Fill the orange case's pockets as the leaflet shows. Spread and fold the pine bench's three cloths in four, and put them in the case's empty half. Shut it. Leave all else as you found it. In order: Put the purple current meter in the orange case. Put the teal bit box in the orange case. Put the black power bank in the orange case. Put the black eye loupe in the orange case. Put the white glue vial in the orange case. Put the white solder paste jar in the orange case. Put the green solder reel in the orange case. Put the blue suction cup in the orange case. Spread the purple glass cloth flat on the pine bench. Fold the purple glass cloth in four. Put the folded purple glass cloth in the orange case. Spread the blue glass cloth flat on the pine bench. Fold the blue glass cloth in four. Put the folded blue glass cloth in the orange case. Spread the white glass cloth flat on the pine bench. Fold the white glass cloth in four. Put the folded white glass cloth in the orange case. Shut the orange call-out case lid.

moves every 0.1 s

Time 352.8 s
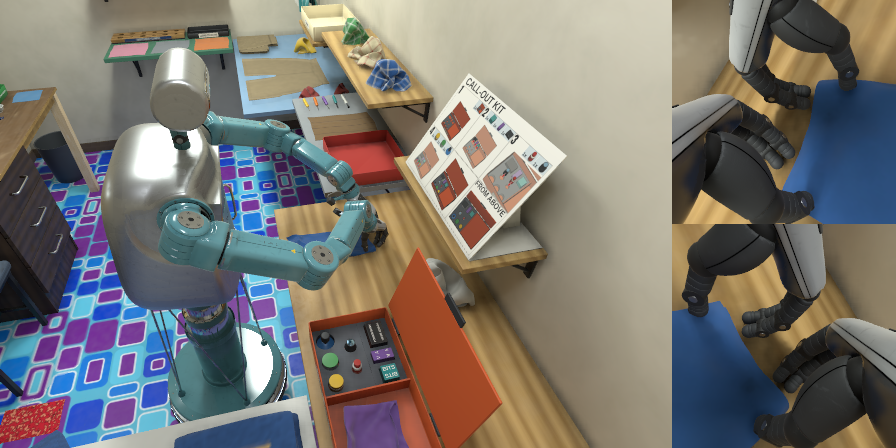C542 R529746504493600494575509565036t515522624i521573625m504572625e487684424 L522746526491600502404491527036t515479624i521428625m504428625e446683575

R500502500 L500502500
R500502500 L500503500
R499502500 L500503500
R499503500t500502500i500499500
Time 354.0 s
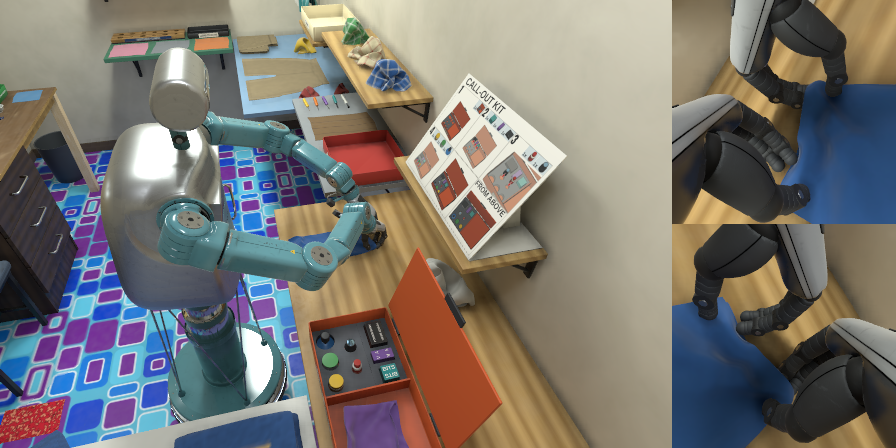C542 R529748505494600495575508565010t517538621i521561623m504565624e486685425 L522747526492600502404491527022t515472624i521437624m504432624e446684575

Rt500502500 L499504501i500501500
R500502499t499496502i500501501m500499501 L499504501t500496499m500502500
R500503499t499495502i500503501 Lt500501500i500499501
Rt499494502 Lt499503501i500498501m500500501
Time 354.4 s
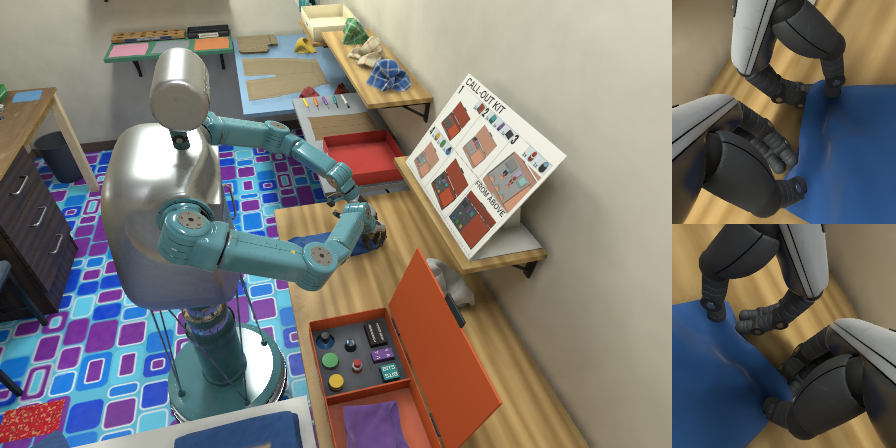C542 R529748505494600495575508565008t516537622i521559623m504562624e486685425 L522747526492600502404492527014t516466623i521438624m504435624e446684575

Ri500503501 Lt499504501
Rt500497501m500501501 Lt500499500i500500501m500501500
Rt500496501i500504502
Ri500506502m500503501 Lt501493498i500503499m500502499
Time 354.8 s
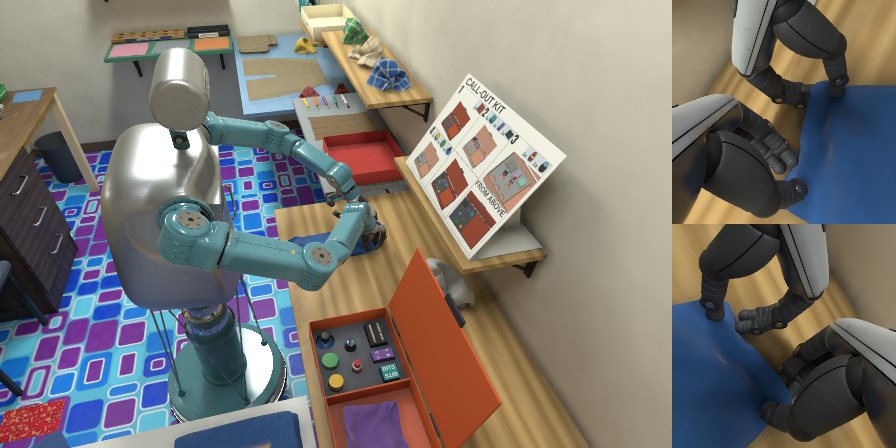C542 R529748505494600495575508565012t515533623i521559624m504562624e486685425 L522747525492600502404492527014t516466623i521439624m504435625e446684575

Rt500502500i500502501m500501501 Lt501487496i500507498m500504499
Rt501509498i500499500m500499500 L499503501i500507498m500504499
Rt501512497i500497499m500498500 Lt499508502i500494502m500498501
R500503499m500498500 L499502501t499506503i500496502m500499501
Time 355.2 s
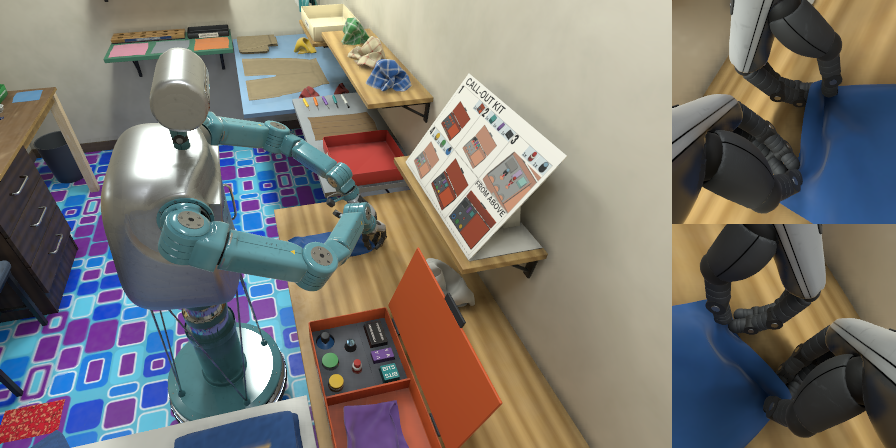C542 R529748505494600495575508565003t516541622i521558623m504561624e486685425 L522748526491600502404491527005t516461622i521443623m504438624e446684575

Rt500504499i500498500 L499503500t500500501i500500501m500500501
Rt499500500i500499500 Lm500502500
R500503499t499499501i500500501
R500504499t499498501i500501501m500500501 L499504501t499500500i500499500
Rt500497501i500502501 Lt499503501i500497501m500500501
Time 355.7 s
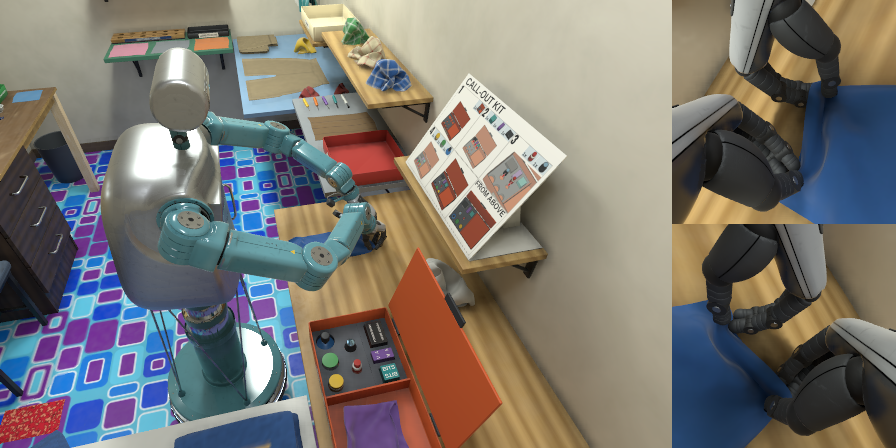C542 R529748505494600495575508565004t516540622i521557624m504560624e486685425 L522748526492600502404492527003t516459622i521444623m504440624e446684575

Rt500501499i500500501m500499500 Lt499500500i500499500m500501500
Rt500504499i500499500m500498500 Lt500498499i500501500
Rt501510496i500495498m500496499 Lt501491497i500504499m500503499
Rt502517493i500490496m500494498 Lt502484494i500509497m500505498
R499503498t502519491i499488495m500493497 Lt502483492i500511496m500506498
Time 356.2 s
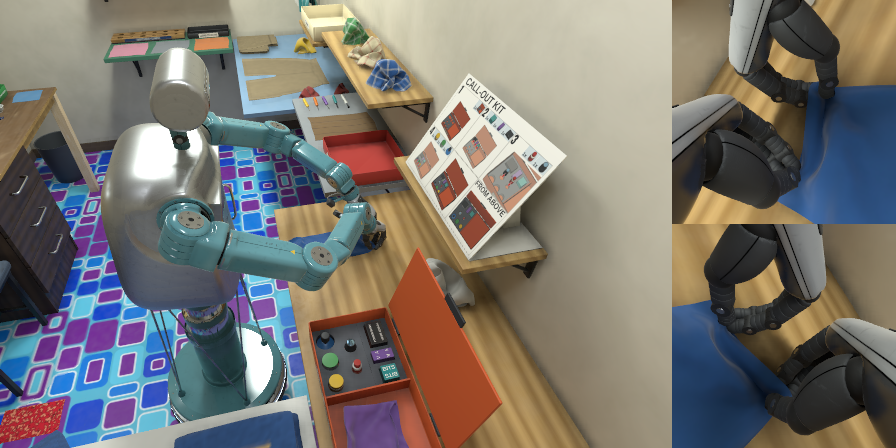C542 R529748505494600495575508565000t517543621i521556623m504558624e486686425 L522748526492600502404491527000t515454620i521446623m504443623e446684575

R499503498t502519491i499488495 Lt502484492i499511495m500505498
Ri499487495 Lt503485493i499512495m500504499
R501504499t502518492
Rm501495498 Lt504485493i499513495m500504499
R500504499t502518492 L499504501
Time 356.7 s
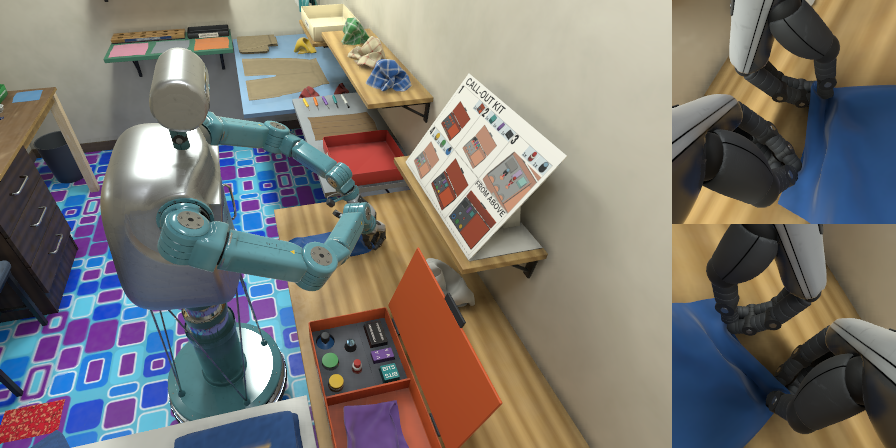C542 R529748505494600495575508565000t517544621i521556624m504556623e486686425 L522748526492600502404491527000t514452620i521446623m504446623e446684575

Ri499486494 Lt504485493i498514495
Rt502519491 Li499514494m500504498
Rm500494498 Lt504484492i499514494
Lt504483492
hold
R501501500500500500500i499485494 L501501501500500500500t501506504i499500502m500500503
Lt501505504
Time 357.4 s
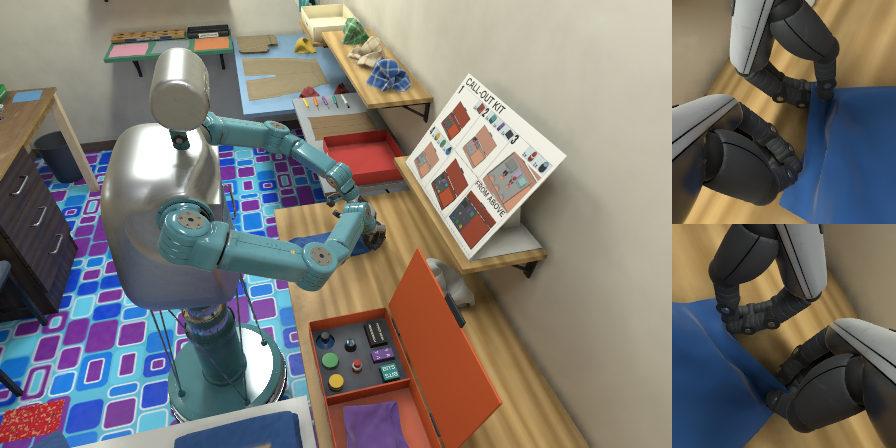C542 R529748504494600495575508565000t517545621i522557624m504555624e486686424 L522747525492600501404492527000t514453621i521447624m504446623e446684575

Li500502501m500502502
R500501500 Lt502498501i500504500m500505500
Rt501520491 Lt502496500i500505499m500506500
L499501500t502504500i500494500m500496499
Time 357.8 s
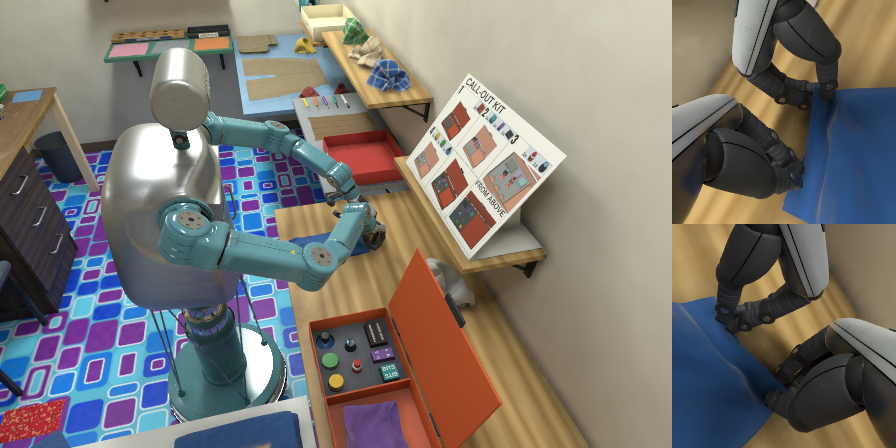C542 R529748505494600495575508565000t517545621i522556624m504555624e486686424 L522747526492600501404492527000t514457625i522449626m504449626e446684575

L499498500t502509499i500494499m500494499
Ri498484493m500494497 L499494500500501500500t502505499i499496499m500498499
L498491501500505499500t501507500i500493500m501495501
L495491501499509498500t500503500i500496500m501496500
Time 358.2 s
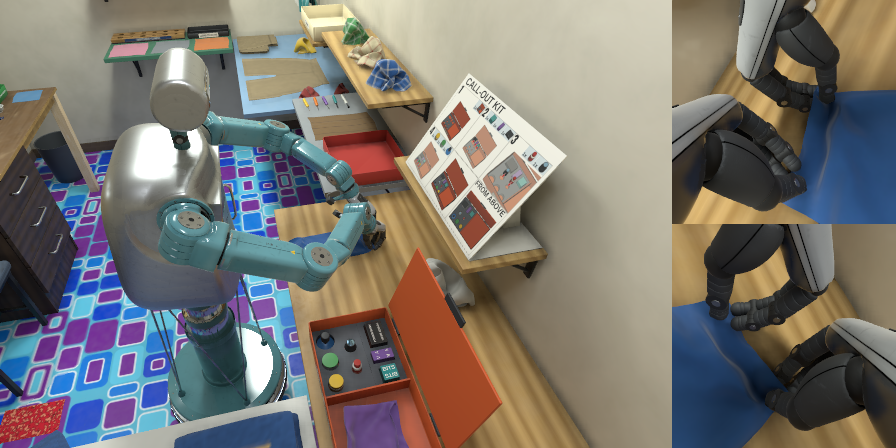C542 R529748504494600495575508565000t517545622i523556624m504555624e486686424 L522745526492600502405492529005t516464624i521443625m504445625e445683576

Rm501494497 L491494500499512497500t499508500i500492500m500490500
L489497500499513496500t499503500i500497500m500496500
Rt502520490 L488499500499513497500t500507500i500493500m500492500
L490501500499511497500t500505500
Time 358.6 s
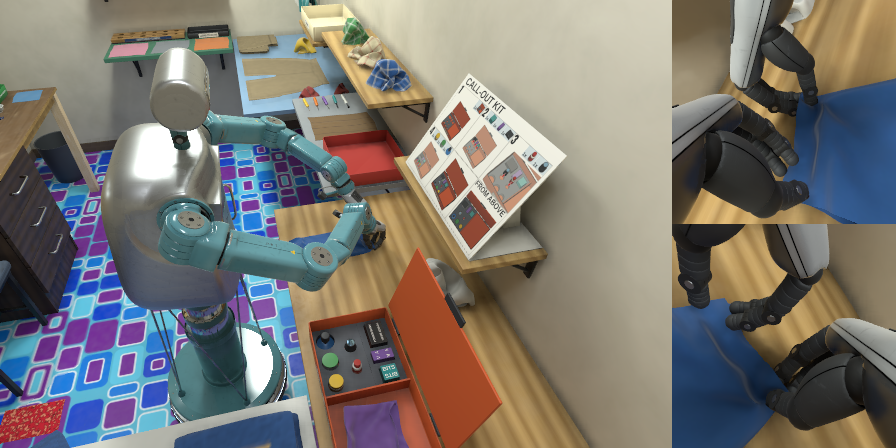C542 R529748505494600495575508565000t517545622i523556624m504555624e486686424 L518743526498600501411497546018t515470624i521437625m504437625e442682581

L493505499499508498500
L496509499499505499500
L498509500
L499508500500501500500
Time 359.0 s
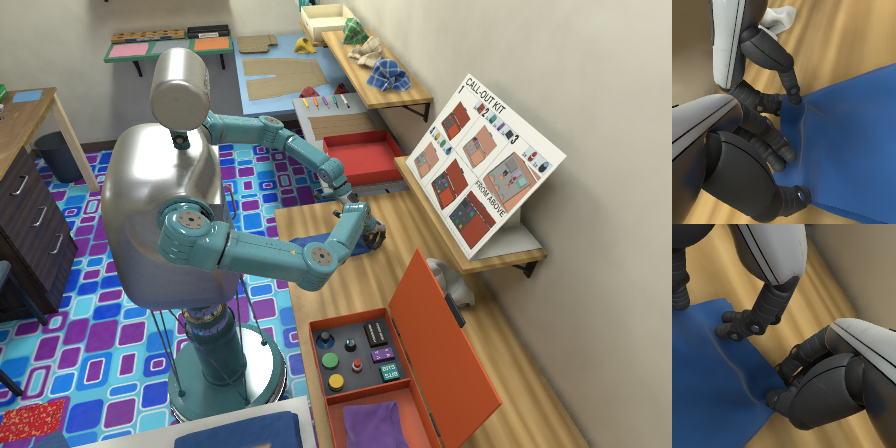C542 R529748505494600495575508565000t517545622i523556624m504555624e486686424 L515746525500600500415500553026t515474624i521433625m504432625e440683582

L500505500
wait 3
L500501500
L500503500
L500504500
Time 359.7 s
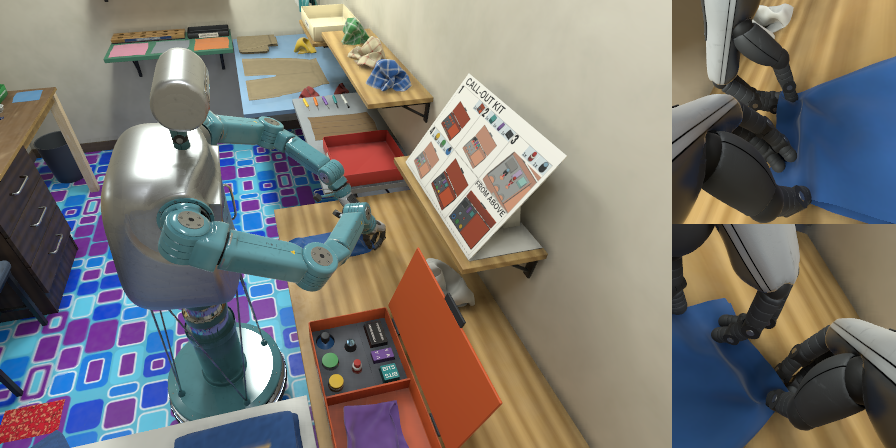C542 R529748505494600495575508565000t517545622i523556624m504555624e486686424 L515747525500600500416500553026t515474624i521433625m504433625e440684582

L500505500t500499500
hold
Lt501492499i500503500m500502500
Lt501486497i500507499m500504499
Lt502482495i499510497m500505498
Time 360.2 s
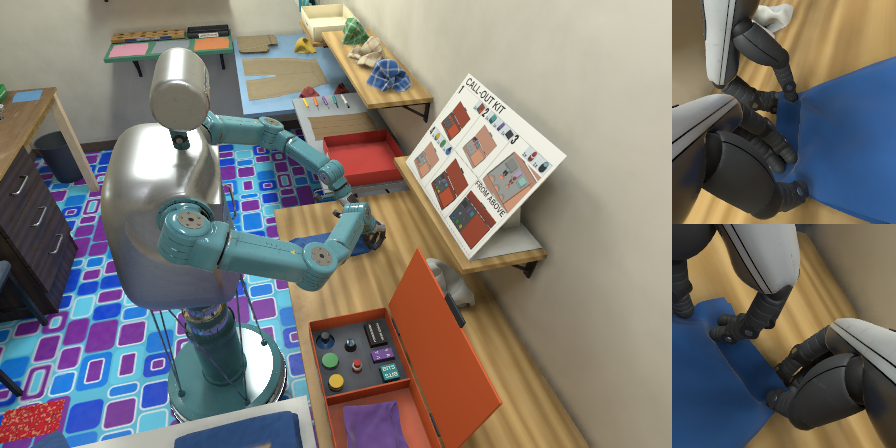C542 R529748505494600495575508565000t517545622i523556624m504555624e486686424 L516747525500600500416500554014t516465623i521437624m504436624e440684582

Lt502481494i499512496m500507498
L500503501
Lt501489495i500509497m500505499
L500503501t501490496
L499504501t501492497i500508498m500503500
L499504501t500494498
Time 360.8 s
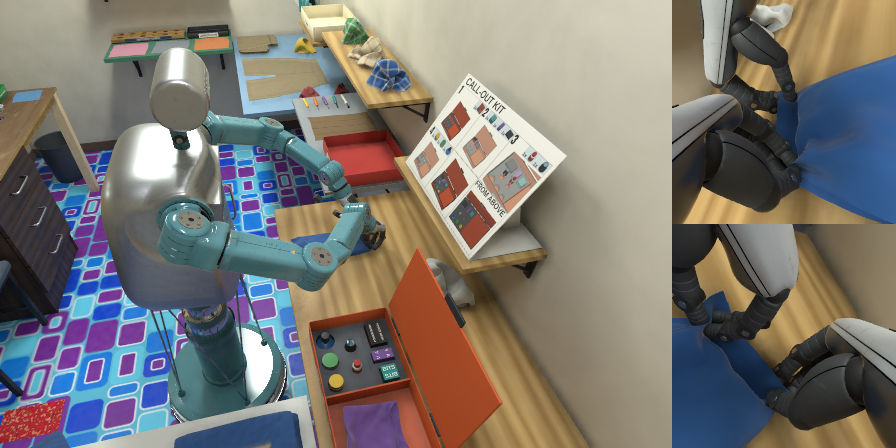C542 R529748505494600495575508565000t517545622i523556624m504555624e486686424 L516748525500600500416500554000t517456620i521442623m504442623e440684582

Lt500496499i500506499
L499505501t500497499m500501500
Lt500495499
Lt500494498i499506498m500501500
Lt501486494i499512496m500504499
Lt501484493i499513496m500505499
L499504501t502483492i499514495m500505498
Lt502482492m500505498
Li500515494
L499505502i500515494
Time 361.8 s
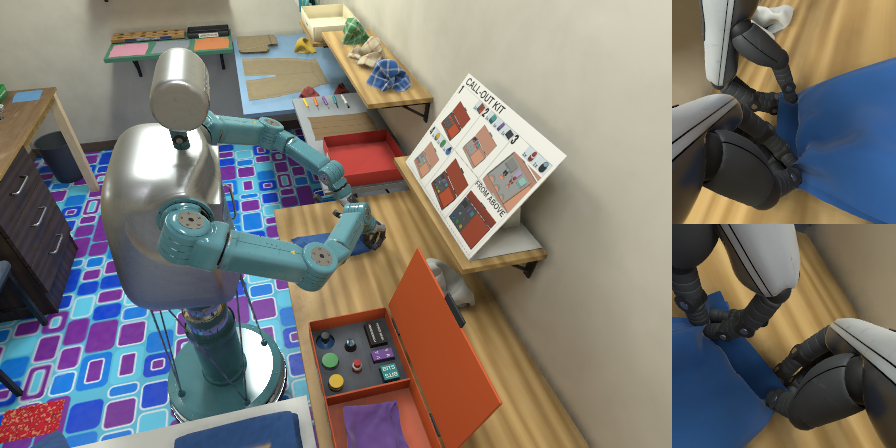C542 R529748505494600495575508565000t517545622i523556624m504555624e486686424 L516748525501600500416500554000t516456621i521443624m504446623e440684582

Lt502481491m501505498
hold
Li499516494
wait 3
Lt501480491m500503499
R500500500 L498504501
R500498500 L498502501
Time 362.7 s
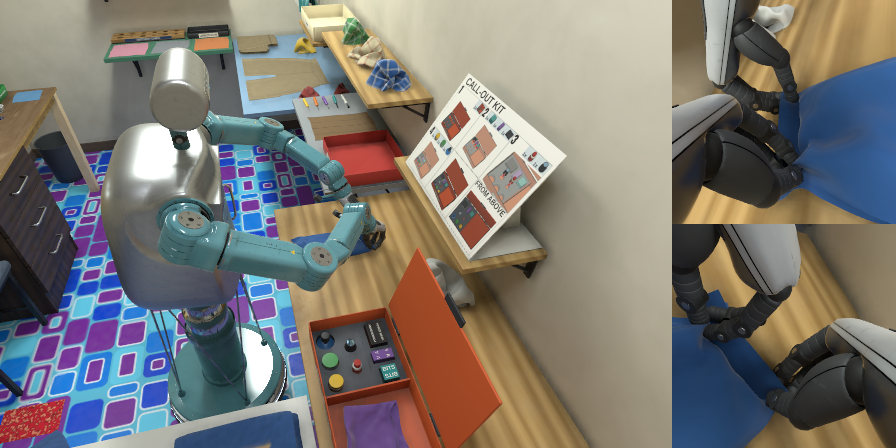C542 R529748505494600495575508565000t517545622i523556624m504555624e486686424 L516747525501600500416500553000t517456622i523443624m505449622e440684582

R500495500 L498499501i497517493m500503499
R500489500 L499494501t501480490
R498485499 L499489500
R496483498500499499500 L499486500
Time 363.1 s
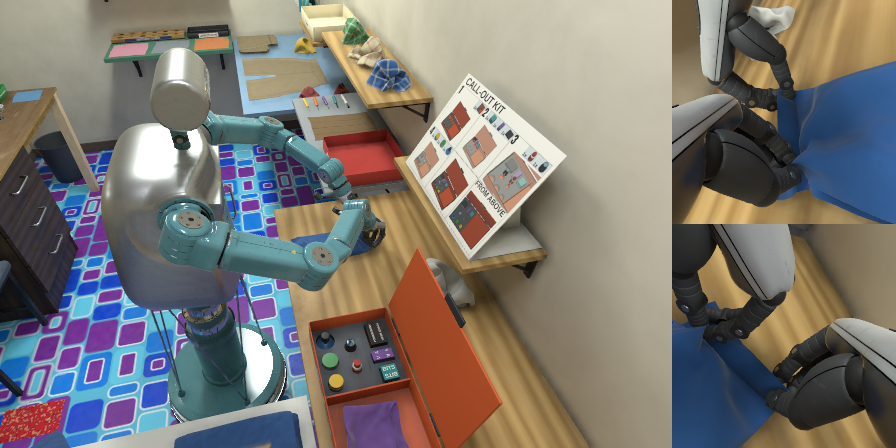C542 R528744505494600495575508565000t517545622i523556624m504555624e487684423 L515745525500600500415500553000t516455622i521442625m505451622e440683583

R494484498501499499500 L498485500i499518493
R493484498501499499500 L497485500
R492485498501499499500 L496485500m500502499
R493486498501499498500 L496487500i497518492
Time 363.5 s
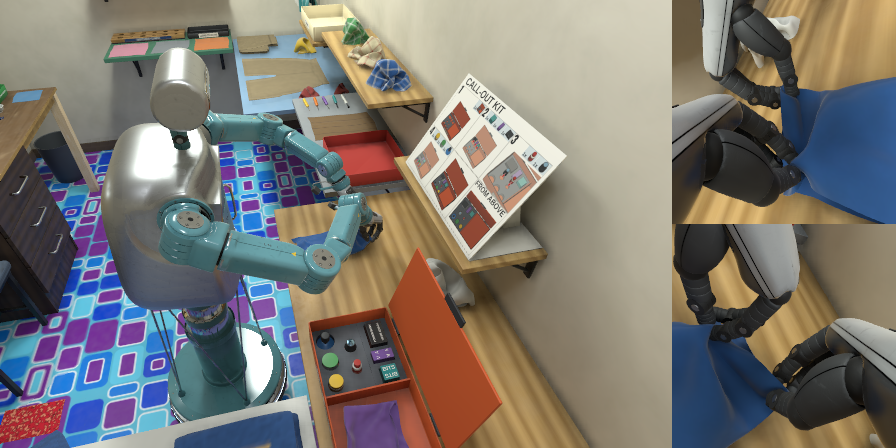C542 R526737504496600496574506567000t517545622i523556624m504555624e488682419 L514739525500600501415500553000t516454621i523443625m505451622e439681584

R494488499 L497489500
R496492499501499499500 L498493500
R498496499 L499496500t503481491
R499499500 L500498500i499519492
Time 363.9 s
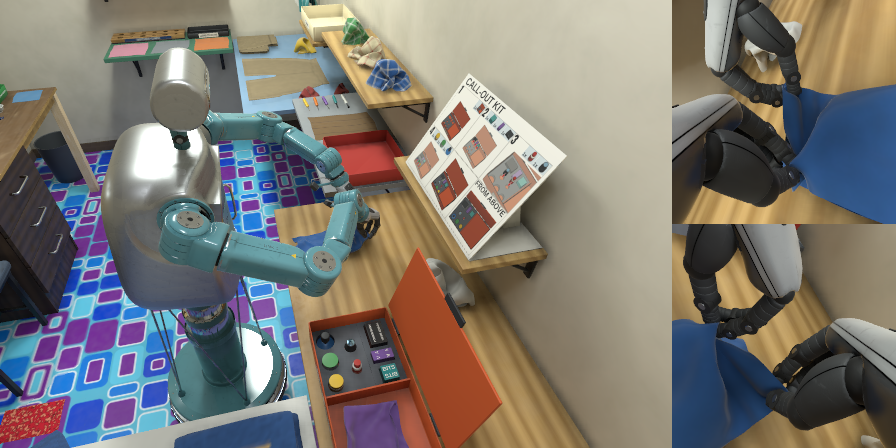C542 R524733503498600498574503568000t517545622i523556624m504555624e488682417 L513735525500600501415500553000t515454621i521443625m505451622e439679586

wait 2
R500500500
Lt504480490
hold
L501502499502500499500
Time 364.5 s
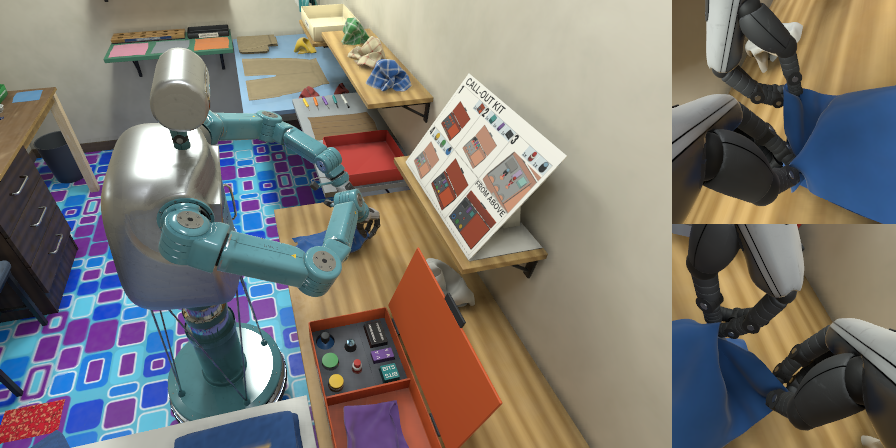C542 R524733503498600498573503568000t517545622i523556624m504555624e488682417 L513735525500600501415500553000t514454621i520442625m505451622e439679586

L503503499504499498500
L506505498507498496500
L509507498510498494500
L511508497512498493500
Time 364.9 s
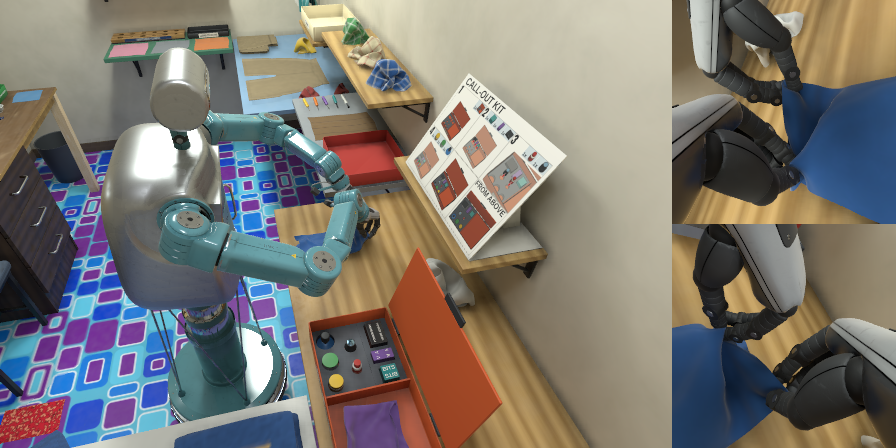C542 R524733503498600497573503568000t517545622i523556624m504555624e488682417 L516737525505599510414499552000t514454621i520442625m505451622e441680583

L511508497513498492500
L510507497511498493500
L507505498508498495500
L504504499505499497500t503485493i500517493m500501500
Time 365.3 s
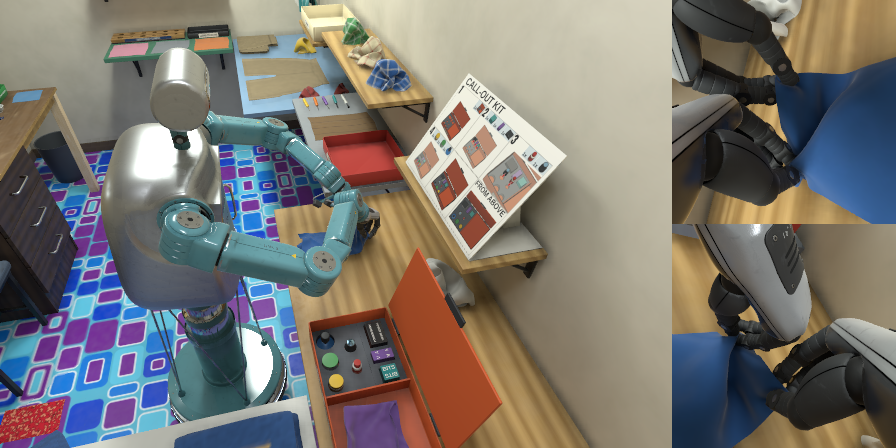C542 R524733503498600497573504568000t517545622i523556624m504555624e488682417 L520740524514596525413500549000t514454622i520442625m505451622e444683578

Lt502498499i501508497m500495502
Lt501511502i501499499m500490503
Lt500514503i500496500m500490503
Lt500515503m500492502
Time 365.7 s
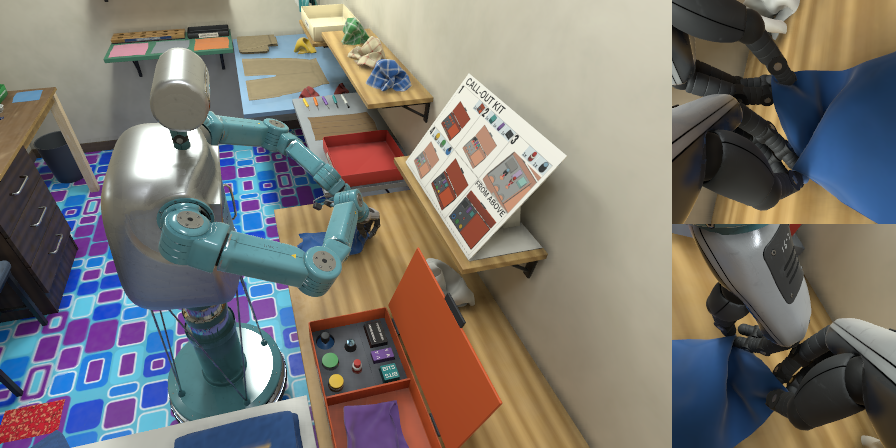C542 R524733503498600498573503568000t517545622i523556624m504555624e488682417 L521740524515595527413500549005t515462623i521442625m505442625e445683577

Lt500507502
Lt500502500
hold
L500499500t500503500i500496500m500496500
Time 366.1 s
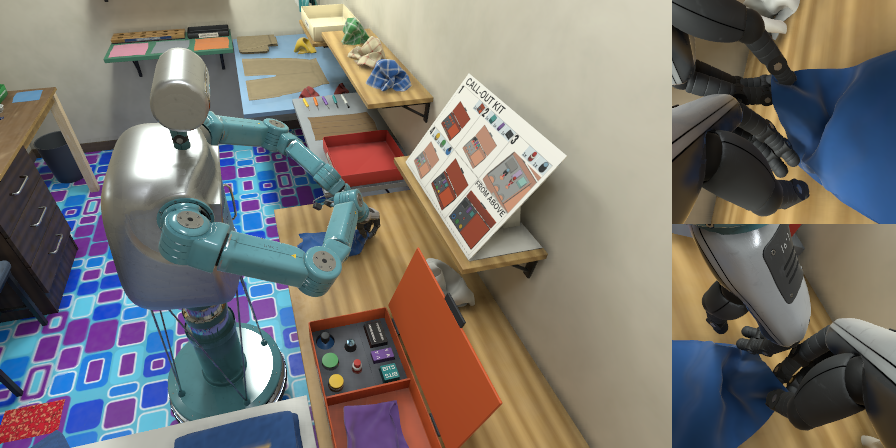C542 R524733503498600498573503568000t517545622i523556624m504555624e488682417 L521740524515595527413500549015t515468624i521438625m505439625e445683577

L500499501t500501500i500499500m500499500
L500498502t500505500i500495500m500494500
L500496502t500501500i499500500m500499500
L501492504497498501500t500505500i500495500m500494500
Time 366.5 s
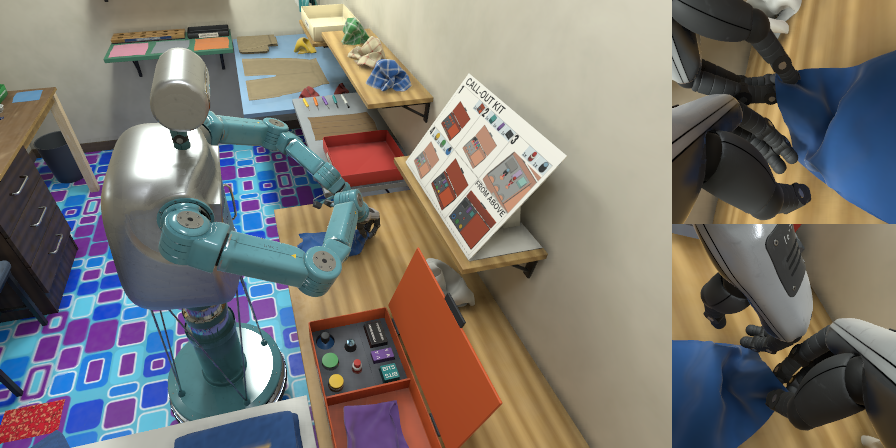C542 R524733503498600498573503568000t517545622i523556624m504555624e488682417 L521739525515595526413500549022t515472625i521435625m504434625e444683578

L501489506492496504500t500501500i500498500m500499500
L501485510488495506500t500506500i500494500m500495500e496488511
L500481512487495506500t500502500i500498500m500498500
L500480513486494506500t500505500i500495500m500495500
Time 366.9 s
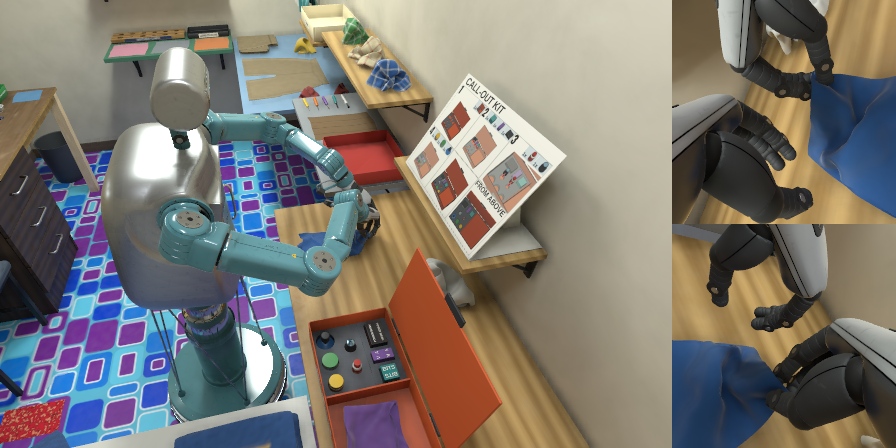C542 R524733503498600498573503568000t517545622i523556624m504555624e488682417 L520732529506599511409500542031t515476625i521430625m504430626e443679582

L499483512486494507500t500508500i500493500m500492500
L500489509490496505500i500493500
hold
hold
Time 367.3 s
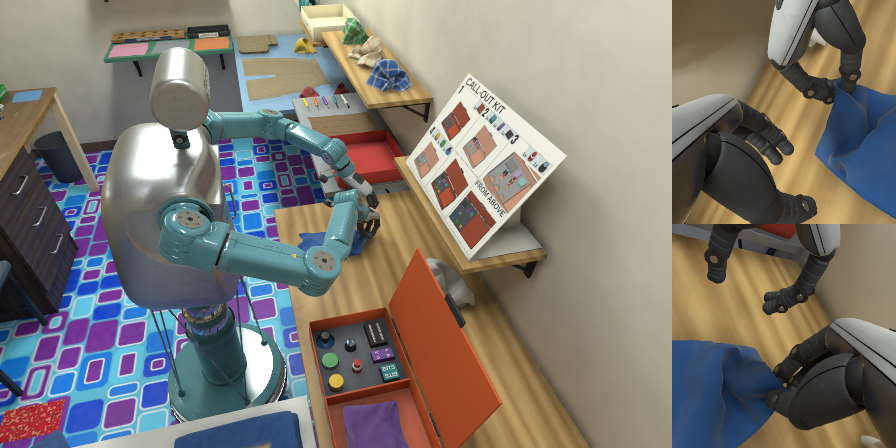C542 R524733503498600498573504568000t517545622i523556624m504555624e488682417 L520729531500600500407500538046t515483625i521423625m504422626e441677585

hold
hold
L502502499498498501500
L504504497497497502500m500501500
L509507493495494503500
